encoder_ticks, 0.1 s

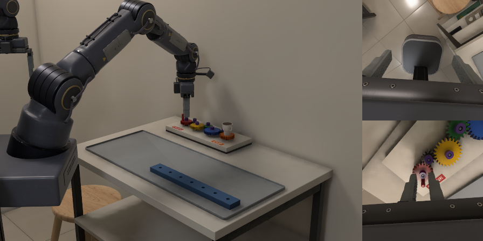R joints 33 49 -9 58 -10 61 54, 504 -561 74, 0 0 -100, -100 -4 0, 20. L joints -34 33 -6 91 -16 66 37, 445 27 242, 0 0 -100, 0 -100 0, 110. Torso joints 539. Base. Camera -1173 -498 615, 95 -2 -32, -3 -100 -1
2420,2609,1942,2704,1937,2744,2657,20,1657,2428,1981,3084,1871,2805,2467,110,539,0,0,2048

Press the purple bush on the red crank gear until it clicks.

2429,2604,1963,2706,1918,2749,2558,20,1657,2428,1981,3084,1871,2805,2467,110,539,0,0,2048
